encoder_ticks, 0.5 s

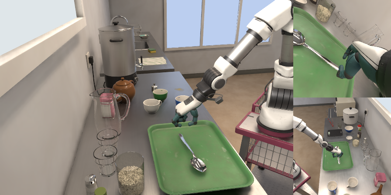R joints -14 14 -50 133 -3 2 10, 667 -375 70, -7 -9 -99, 76 -65 0, 15, tips 18 26 106, 17 68 107, 6 43 74, -10 40 66. Camera 1406 62 595, -69 -60 -41, -64 77 -4
1889,2204,1475,3562,2014,2066,2158,15,18,26,106,17,68,107,6,43,74,-10,40,66

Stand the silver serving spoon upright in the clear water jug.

2364,2187,1935,3597,1962,1985,2191,15,17,26,106,17,68,107,6,43,74,-10,40,65
